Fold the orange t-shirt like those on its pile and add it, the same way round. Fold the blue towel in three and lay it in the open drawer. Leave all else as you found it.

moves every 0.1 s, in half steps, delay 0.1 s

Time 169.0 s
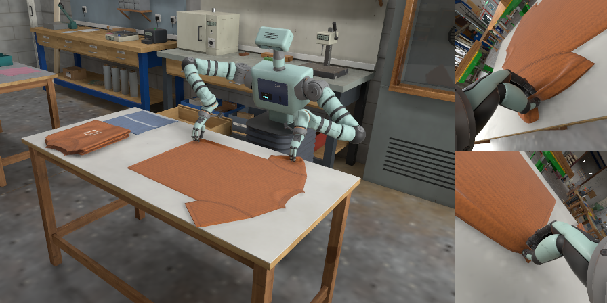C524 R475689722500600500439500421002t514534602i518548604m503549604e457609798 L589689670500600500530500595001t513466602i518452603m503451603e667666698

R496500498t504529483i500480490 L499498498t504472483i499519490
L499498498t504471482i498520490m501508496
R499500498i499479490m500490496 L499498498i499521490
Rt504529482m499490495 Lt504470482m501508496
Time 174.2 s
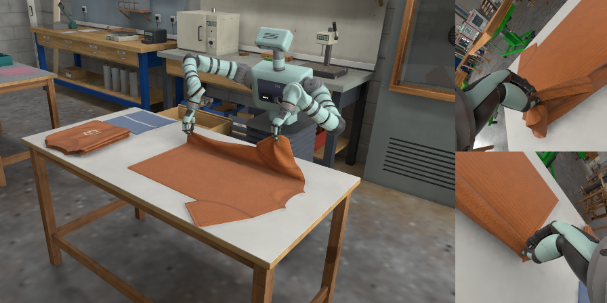C524 R465674710513598518441522423000t514534603i518548605m503546604e460602791 L562650636503600505557494582000t514465603i518453604m504455603e633646672

Re496510498 Le494504489
R500496503e493516501 L501494502e493508485
Re493518501 Le492508481
Re491522502 Le494510479
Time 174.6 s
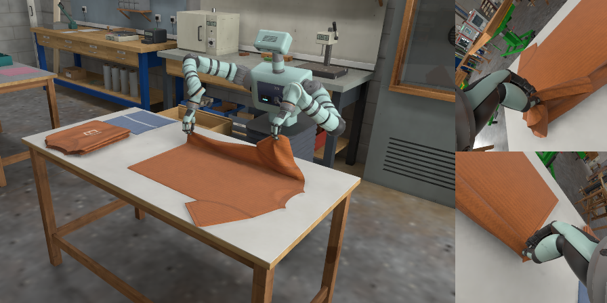C524 R465674710513598518441522423000t514534603i518548605m503546604e459603791 L563649636503600505557494582000t514465603i518453604m504455603e633647671

Re491528502 Le493510478
Re491530502 Le493508478
Re490532500 Le491510479
Re492530499 Le491510482
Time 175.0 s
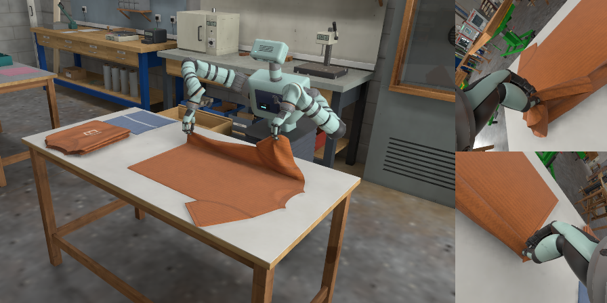C524 R465674710513598518441522423000t514534603i518548605m503546604e457608792 L562649636503600505557494582000t514465603i518453604m504455603e632648666

Re492530499 L502496503e492510483
R502498503e492530496 Le490510485
Re493526495 L501498502e490510487
R501498502e495520494 Le490508490
